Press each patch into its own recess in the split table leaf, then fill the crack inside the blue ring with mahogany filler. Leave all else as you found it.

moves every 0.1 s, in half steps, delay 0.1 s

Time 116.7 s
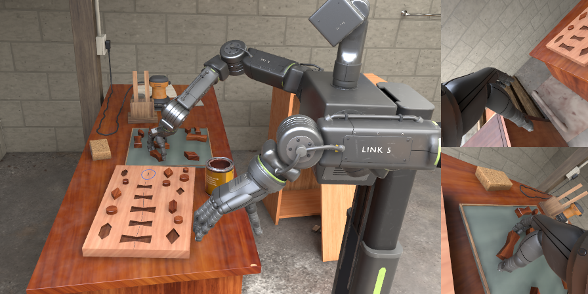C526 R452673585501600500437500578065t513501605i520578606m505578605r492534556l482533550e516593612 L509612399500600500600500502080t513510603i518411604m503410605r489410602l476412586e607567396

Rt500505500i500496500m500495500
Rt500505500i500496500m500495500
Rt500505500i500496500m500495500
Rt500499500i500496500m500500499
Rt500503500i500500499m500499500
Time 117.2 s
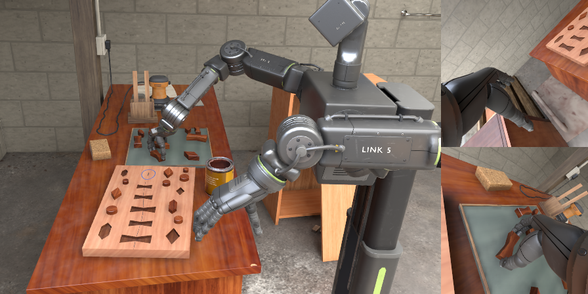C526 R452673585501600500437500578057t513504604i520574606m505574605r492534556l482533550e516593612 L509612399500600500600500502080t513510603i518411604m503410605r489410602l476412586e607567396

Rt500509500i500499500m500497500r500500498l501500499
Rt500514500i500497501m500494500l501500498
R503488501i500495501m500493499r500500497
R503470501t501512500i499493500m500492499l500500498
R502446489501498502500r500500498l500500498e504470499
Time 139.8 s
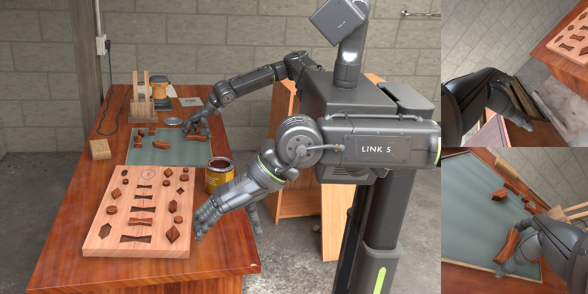C526 R484673625501600500401501516080t513490603i520589604m505590605r491534555l482533550e576605641 L509612399500600500600500502080t513510603i518411604m503410605r489410602l476412586e607567396

hold
Rt500507501i500497501m500497500
Rt500509501i500495501m500495500
Rm500494500
Rt500506500i500495500m500494500
Rt499500500i501500500m500494500
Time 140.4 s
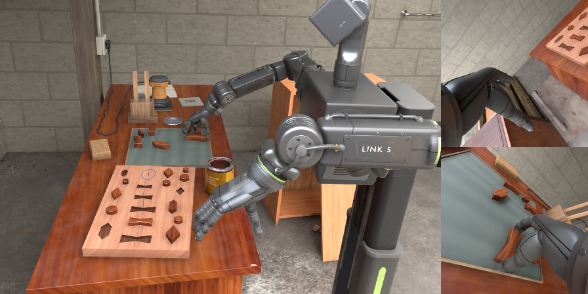C526 R484673625501600500401501516074t513497604i520584605m505584605r491534555l482533550e576605641 L509612399500600500600500502080t513510603i518411604m503410605r489410602l476412586e607567396

Rt500504500i500499500m500499500
Rt500509501i500497501m500497501r500500499l500500499
Rt500515501i499494501m500495500r500500497l500500498
R502496499i500493501m500493500
R502478499t500514501i500492501m500492500l501500498
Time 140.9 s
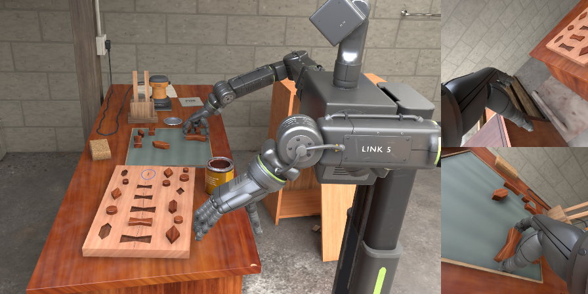C526 R484673625501600500401501516072t513499604i520584605m505584605r491534553l482533549e576605641 L509612399500600500600500502080t513510603i518411604m503410605r489410602l476412586e607567396

R502458495r500500498l501500498
R499436477r500500498
R494428451500498500500i499494501r500500498l500500498
R486444416500496500500
R481470390t501514500r500500498l500500498
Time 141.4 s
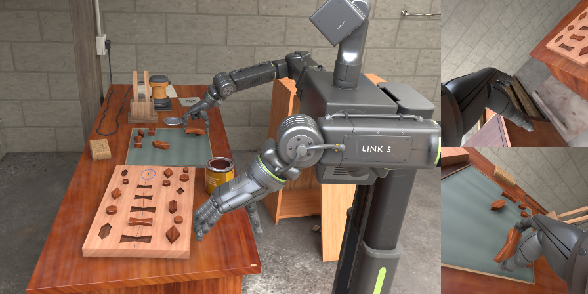C526 R483663620500600500401500515071t512499605i520583605m505583605r492534551l482533546e577605641 L509612399500600500600500502080t513510603i518411604m503410605r489410602l476412586e607567396

R478490374500496500500
R477498371500496500500
R478500368498494501500t501514501r500501498l500501499
R478500368
R481498369498496501500e385476461
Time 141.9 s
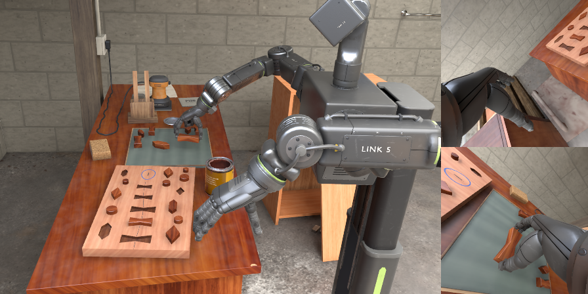C526 R478661591501600500401501512071t513499604i520583605m505583605r492534548l482534544e555600638 L509612399500600500600500502080t513510603i518411604m503410605r489410602l476412586e607567396

R481498369500496500500e382476452
R479500370500494500500e383476443
R479500370e386486433
R479498370498494501500e391490423
R481498369r500501500l500501499e397492415
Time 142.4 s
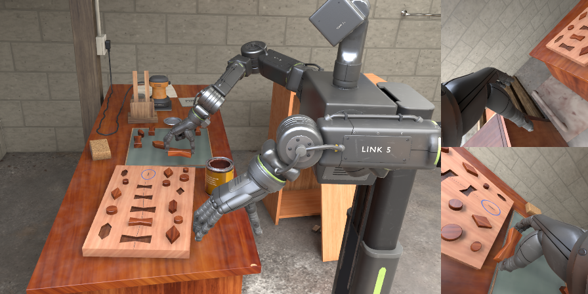C526 R473661565501600500400501509071t513499604i520583605m505583605r492534548l482534544e535596629 L509612399500600500600500502080t513510603i518411604m503410605r489410602l476412586e607567396

R481498369498494501500e401492403
R479500370e411492400
R479500372499496503500e418482389
R479500372499496503500i500493501r500501499e427474379
R479496372499494503500e438464373
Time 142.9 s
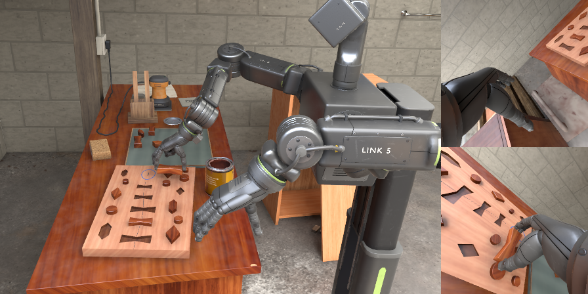C526 R468661537501600500400501506071t513499604i520583605m505583605r492535547l482535543e513594608 L509612399500600500600500502080t513510603i518411604m503410605r489410602l476412586e607568396

R479498372e448476374
R479498372500496500500e458494377
R479498372500496500500e467508378
R479498372498494501500e476512381
R480498374
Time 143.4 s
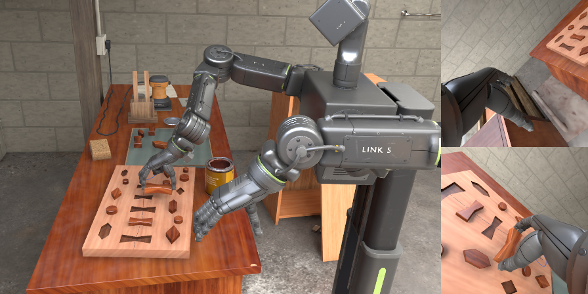C526 R463661508501600501400501503071t513499604i520583605m505583605r492536547l482535543e502590580 L509612399500600500600500502080t513510603i518411604m503410605r489410602l476412586e607567396

R478498374499496503500
R477498372499496503500
R477498372499494503500e507558384
R479500376e517578389 Le497506497
R481512396499496503500e522582397
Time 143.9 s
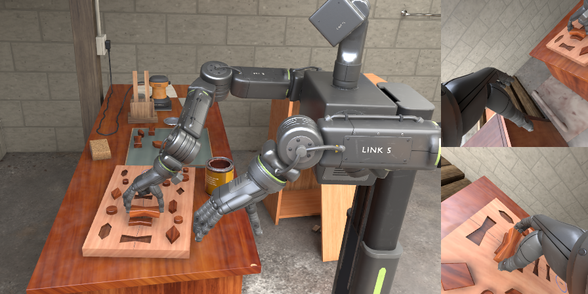C526 R458661479501600501400501499071t513499604i520583605m505583605r492536547l482535543e500596554 L509612398500600500600500502080t513510603i518411604m503410605r489410602l476412586e607567396

R485524420e527574413
R491534450499498503500e524560441
R495534472
R497524491
R497512499
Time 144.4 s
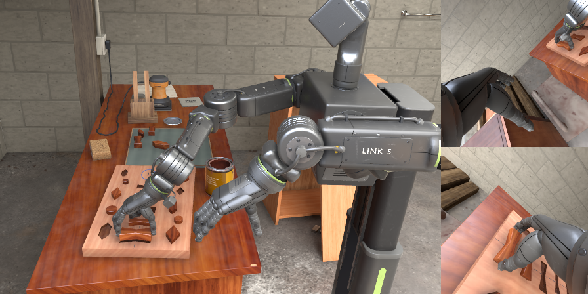C526 R455667464501600500400501498071t513499604i520583605m505583605r492536547l482535543e506611536 L509612399500600500600500502080t513510603i518411604m503410605r489410602l476412586e607568396

hold
hold
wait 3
R502498506
R503498508
hold
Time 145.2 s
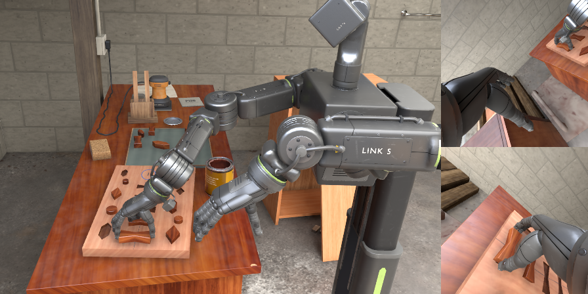C526 R455668464500600500400500498071t513499604i520583605m505583605r492536547l482535543e506612536 L509612399500600500600500502080t513510603i518411604m503410605r489410602l476412586e607568396

hold
hold
R501498508
R500500513
R500502513
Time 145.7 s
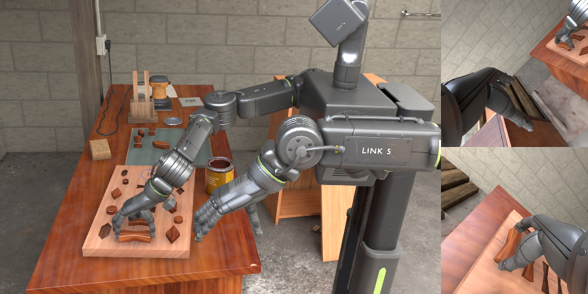C526 R455668465500600500400500498071t513499604i520583605m505583605r492536547l482535543e505612537 L509612399500600500600500502080t513510603i518411604m503410605r489410602l476412586e607568396

R501502510
R502504506t499514500
R501504504
R503506501
R503506501
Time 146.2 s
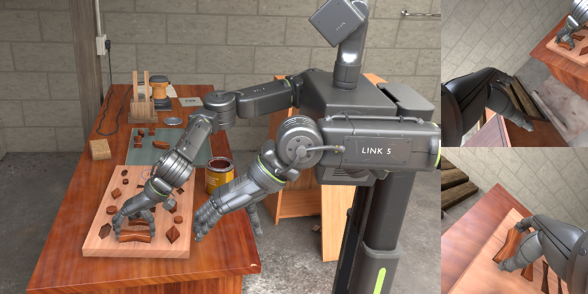C526 R454669467500600500400500498071t512499604i520583605m505583605r492536547l482535543e505612538 L509612399500600500600500502080t513510603i518411604m503410605r489410602l476412586e607568396

hold
hold
hold
hold
R501502504
R501506504
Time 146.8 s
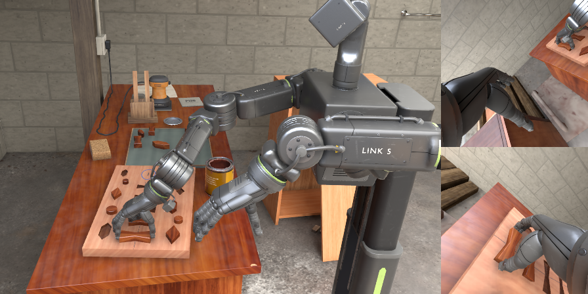C526 R455670466500600500400500498071t512499604i520583605m505583605r492536547l482535543e505613538 L509612399500600500600500502080t513510603i518411604m503410605r489410602l476412586e607568396

R501508504t501514501
hold
hold
R503498501t500511501i500495501m500495500
R503496501t500504500i500498500m500498500
Rt500499500i500501500m500501500
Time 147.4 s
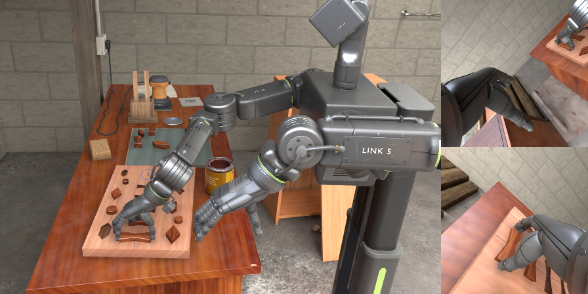C526 R454671467500600500400500498072t513499604i520583605m505583605r492536547l482535543e505614538 L509612399500600500600500502080t513510603i518411604m503410605r489410602l476412586e607568396

Rt500499500i500501500m500501500
Rt500498500i500502500m500502500
Rt500498500i500502500m500503500
Rt500494500i500503500m500505500r500499501l500500501
Rt500495500m500502500
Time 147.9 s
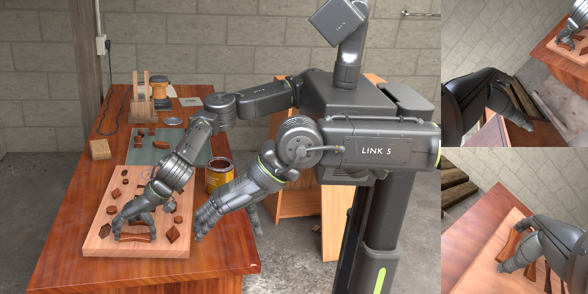C526 R454670466500600500400500498080t513494604i520587605m505587605r492536547l481535543e505613538 L509612399500600500600500502080t513510603i518411604m503410605r489410602l476412586e607568396

Rt500498500i499500500m500499500r500500504l501498504
Ri500499500r500499503l501498505
R503494503i500499500r500499506
R501472504500502500500
R502450512500504500500t500504500i500496500m500496500r500499504l500500503
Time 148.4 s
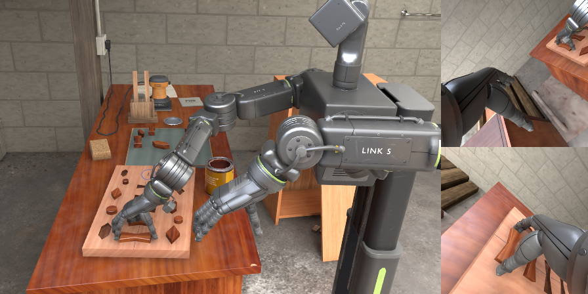C526 R454670466500600500400500498080t513492604i520587605m505587605r492534552l482533548e505613538 L509612399500600500600500502080t513510603i518411604m503410605r489410602l476412586e607568396

R498444545500510500500t500506500i500493500m500494500
R496454582500520500500t500506500m500494500e478468571
R490474613500528500500t500505500i500495500m500495500e477476586
R489490628500532500500t500506501i500496501l500500499e480470591
R490498632499532498500t500502500i500498500l500499500e486466594
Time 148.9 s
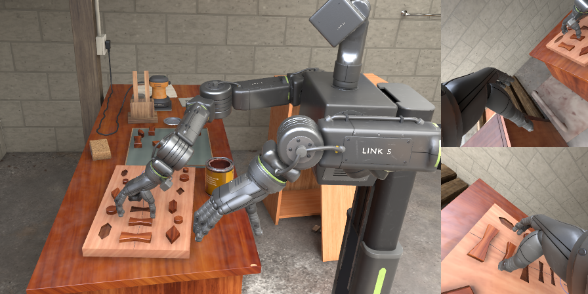C526 R453661480500600500401500510066t513500604i520578605m505579605r492533555l482533550e501608548 L509612399500600500600500502080t513510603i518411604m503410605r489410602l476412586e607568396

R490502632501532497500e489448586
R490502632501532497500e497436579
R490502632502534499500i500501500e503422564
R491502634502534499500l500501500e509424563
R490502637502534499500e512430555
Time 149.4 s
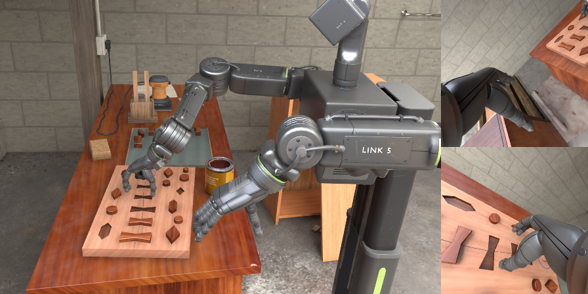C526 R451662508500600499406500533064t513501604i520578605m505578605r492533555l482532550e500597567 L509612399500600500600500502080t513510603i518411604m503410605r489410602l476412586e607567396

R490500637501534497500e514450561
R489502635501534497500e516470566
R489502635499534498500e518484570
R489504635500534500500
R490502632502532499500
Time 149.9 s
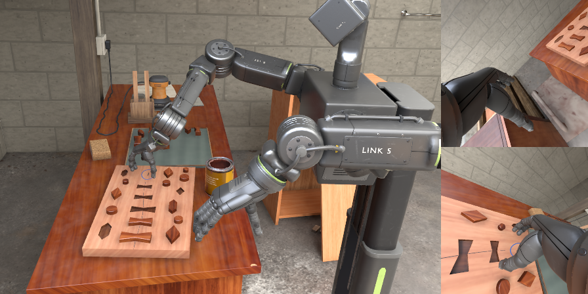C526 R448662536500600499417501556064t513501604i520578605m505578605r492533555l482533550e503586582 L509612399500600500600500502080t513510603i518411604m503410605r489410602l476412586e607568396

R490504632502532499500
R490502630502532499500e523506562
R490504632500532500500e524504557
R490502632500534500500e524502551
R490502632500534500500
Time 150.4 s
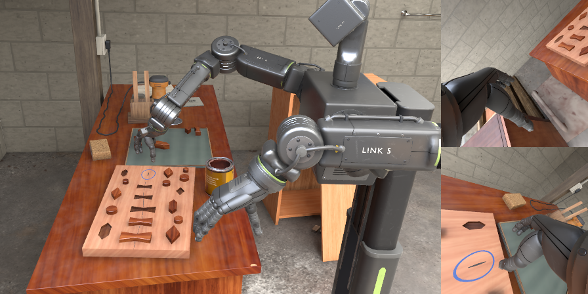C526 R445663568500600499435501576064t513501604i520578605m505578605r492533555l482533550e509587599 L509612399500600500600500502080t513510603i518411604m503410605r489410602l476412586e607568396

R490502632502532499500
R490502630503532501500
R490502630503532501500e521514535
R492502630501532502500e519510530
R492502630500532500500e515514525
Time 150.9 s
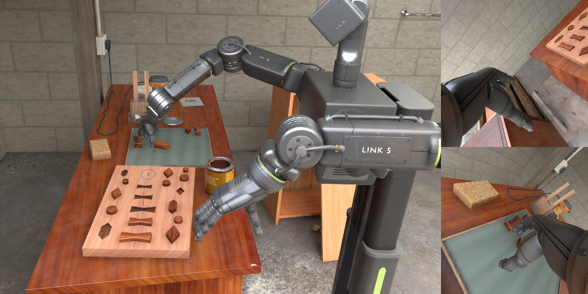C526 R443664593500600500453500588064t513501604i520578605m505578605r492533555l482533550e514589607 L509612399500600500600500502080t513510603i518411604m503410605r489410602l476412586e607568396

R492502630500532500500e512526523
R490502630502534499500e509526514
R492504630503534501500
R491504623503532501500
R492502613503528501500
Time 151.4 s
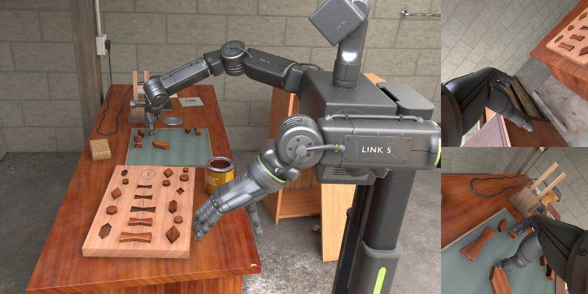C526 R440665624500600499478501598064t513501604i520578605m505578605r492533555l482533550e516595612 L509612399500600500600500502080t513510603i518411604m503410605r489410602l476412586e607568396

R493500591501522502500
R496500569501516502500
R498500539
R500498517502504499500
hold
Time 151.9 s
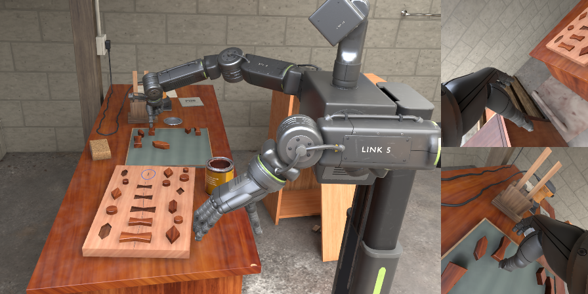C526 R439665638500600499489501599064t513501604i520578605m505578605r492533555l482533550e515599610 L509612399500600500600500502080t513510603i518411604m503410605r489410602l476412586e607568396

hold
hold
R502500499501500502500
hold
R504508499
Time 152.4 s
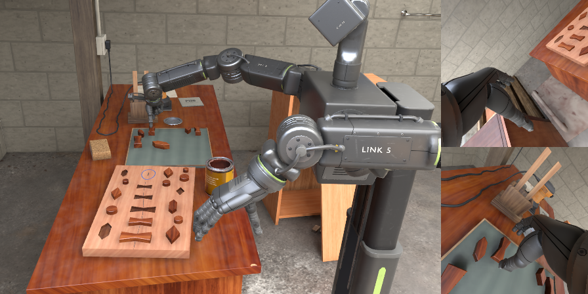C526 R439665638500600500490500599064t513501604i520578605m505578605r492533555l482533550e515599610 L509612399500600500600500502080t513510603i518411604m503410605r489410602l476412586e607568396

R503526497501498502500
R501538497
R501538497
R502528499
R502518499
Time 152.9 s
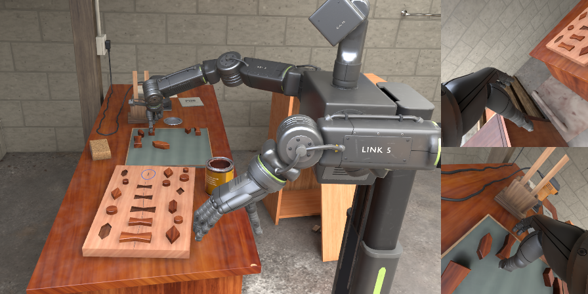C526 R439672637499600500489500599064t513501604i520578605m505578605r492533555l482533550e514603609 L509612399500600500600500502080t513510603i518411604m503410605r489410602l476412586e607568396

hold
R502504499
hold
hold
Rt500506500i500494500m500495500
hold
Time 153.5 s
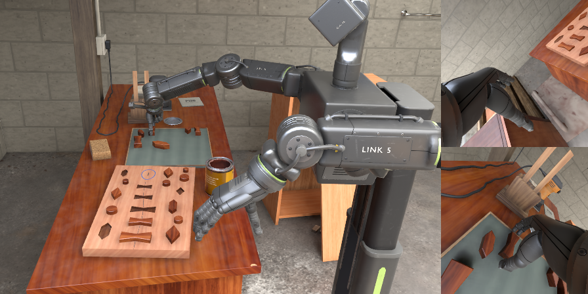C526 R439673637499600500489500599064t513501604i520578605m505578605r492533555l482533550e514604608 L509612399500600500600500502080t513510603i518411604m503410605r489410602l476412586e607568396

Rt500506500i500494500m500495500
Rt500505500i500494500m500495500
Rt500505500i500495500m500495500
Rt499500500i500499500m500495500
Rm500500501
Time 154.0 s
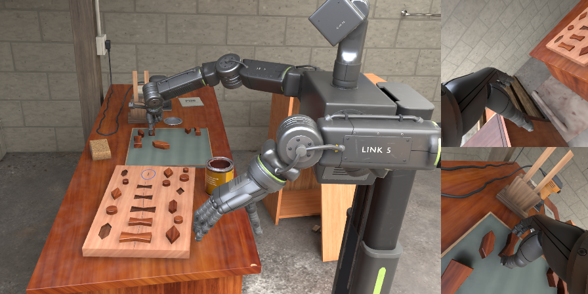C526 R439673637499600500489500599050t513508604i520570605m505571605r492533555l482533550e514604609 L509612399500600500600500502080t513510603i518411604m503410605r489410602l476412586e607568396

Rt500506500i500497500m500499500l500500499
Rt501512500i500495500m500497500r500500498l500500498
Rt501514499i499493500m500495499l501500498
R503488501m500494499r500500497l501500498
R503468501i499492500m500493499l501500498e501476504
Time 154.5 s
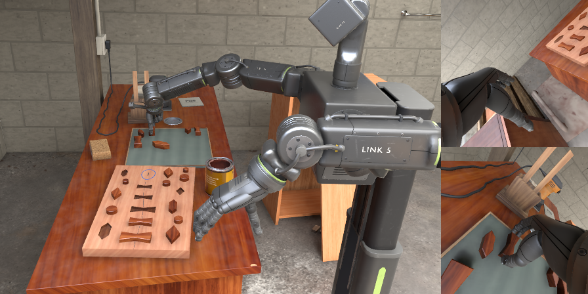C526 R439673637499600500489500599048t513509605i520570605m505570605r492533554l482533548e514604609 L509612399500600500600500502080t513510603i518411604m503410605r489410602l476412586e607568396

R504446488500496500500r500500498
R507426466500488500500i500492499r500500498l500500498
R511432435500478500500
R514456406500466500500t501513499r500500498l500500498
R516482385499460498500e517464513
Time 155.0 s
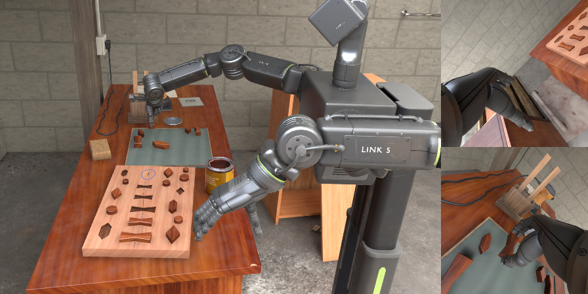C526 R439662630499600501481499598047t513509605i520569605m505569605r492533551l482533546e518594613 L509612399500600500600500502080t513510603i518411604m503410605r489410602l476412586e607568396

R514496375499456498500i499494500r500501498l500501498
R515500370499454498500
R515500370499454498500
R517500370497454499500r499501499l500501499e494482487
R517500371497454499500
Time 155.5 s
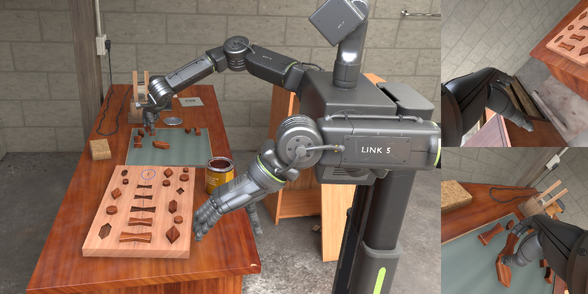C526 R442661606500600501453499588047t513509605i520569606m505569605r492534548l482534544e519590614 L509612399500600500600500502080t513510603i518411604m503410605r489410602l476412586e607568396

R517500370498454501500
R517500370500454500500
R517500370498454501500i499493499r500501499e475492464
R517500371497454499500e474492460
R515500372497454499500e472492455
